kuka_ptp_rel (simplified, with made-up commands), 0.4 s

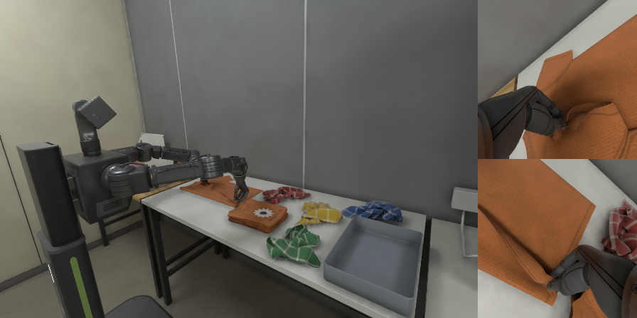R joints 92 34 -109 59 99 -74 34, 598 -253 26, -56 10 -82, 81 -14 -57, 0, tips 13 30 105, 18 42 106, 4 43 106, -11 38 102, -23 40 91. L joints 91 12 -109 50 79 -59 58, 689 98 28, -17 -3 -98, -96 -21 18, 0, tips 11 -34 104, 19 -41 105, 3 -42 106, -10 -39 103, -23 -40 92. Torso joints 614. Base. Camera -237 -1016 547, 73 63 -25, 64 -76 -6

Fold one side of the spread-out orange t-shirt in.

R: PTP_REL {A1 1.38, A2 1.65, A3 -1.85, A4 3.79, A5 0.42, A6 0.98, A7 1.79}
L: PTP_REL {A1 0.68, A2 1.71, A3 -0.74, A4 4.30, A5 -1.10, A6 -0.06, A7 2.92}
